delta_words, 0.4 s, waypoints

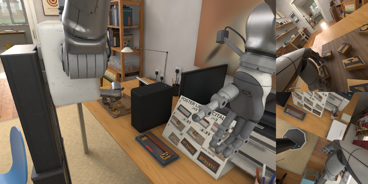R 146 223 308, -74 61 -28, 57 79 22, 104, tips 9 -10 133, 25 112 135, 7 113 135, -11 113 131. L -259 715 1368, -5 100 3, 80 6 -60, 59, tips 12 -13 134, 26 -88 135, 7 -88 135, -11 -44 71. Base. Camera 750, 0 40 92, 100 0 0

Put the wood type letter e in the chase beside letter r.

R right 0 tipaway 0t500500500i500500500m500500500r500500500 L down 1 near 1 cw 1 close 10t501495500i500505500m500505500r500500500 B500499500
